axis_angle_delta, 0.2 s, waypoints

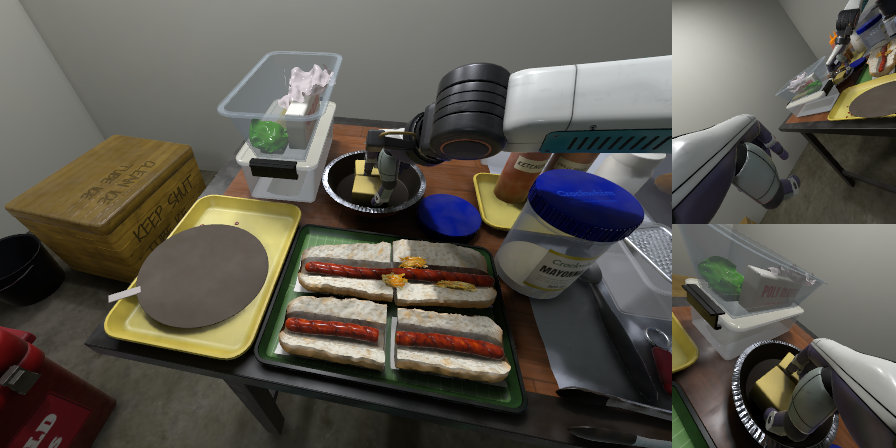R 574 26 822, 1 22 -98, 94 34 9, 24, tips 15 16 122, 16 77 123, 7 33 70, -8 29 64, -17 31 56. L 398 537 923, 30 -20 -93, -77 52 -36, 10, tips 15 -27 122, 15 -68 123, 6 -36 87, -9 -31 78, -19 -32 70. Camera 175 15 1131, 69 13 -71, 18 -98 0

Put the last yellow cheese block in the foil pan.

right position: 0.0 0.0 -0.5; rotation: 0.60 -0.69 -0.40 0.1; gripper: 0.9; thumb: 0.2 1.7 -0.3; index: 0.1 -1.5 -0.2; middle: 0.0 0.0 0.0; ring: 0.0 0.0 0.0; little: 0.0 0.0 0.1
left position: 0.0 0.0 0.0; gripper: 1.0; thumb: -0.1 0.0 0.0; index: 0.0 0.1 0.0; middle: 0.0 0.0 -0.1; ring: 0.0 0.0 0.0; little: 0.0 0.0 0.0
